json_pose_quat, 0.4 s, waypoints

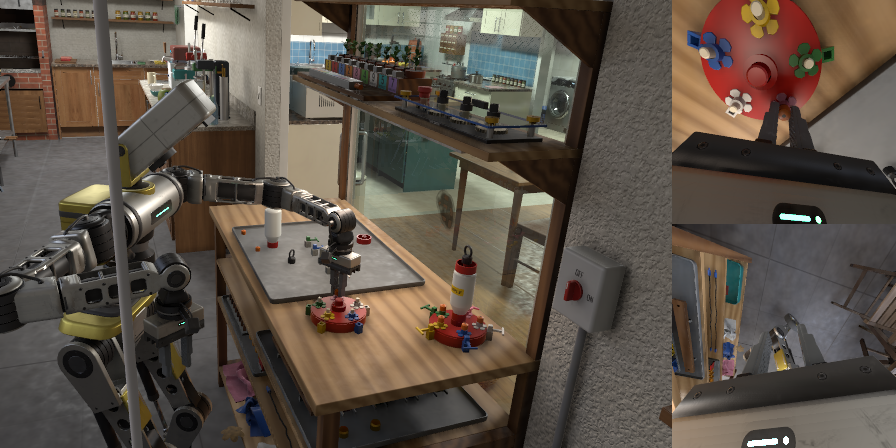R 297 -362 102, 0 0 -100, -50 -87 0, 37. L 558 132 60, 0 0 -100, -85 52 0, 16. Base. Camera 736 -1314 796, -13 93 -35, 99 15 5
{"right": {"position": [0.297, -0.362, 0.102], "rotation": [0.000, 0.966, -0.259, 0.000], "gripper": 0.037}, "left": {"position": [0.558, 0.132, 0.060], "rotation": [0.000, -0.490, 0.872, 0.001], "gripper": 0.016}, "base": [0.000, 0.000, 0.000]}

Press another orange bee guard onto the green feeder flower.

{"right": {"position": [0.298, -0.361, 0.102], "rotation": [0.001, 0.966, -0.259, -0.001]}, "left": {"position": [0.558, 0.132, 0.069], "rotation": [-0.001, -0.495, 0.869, 0.003], "gripper": 0.027}}
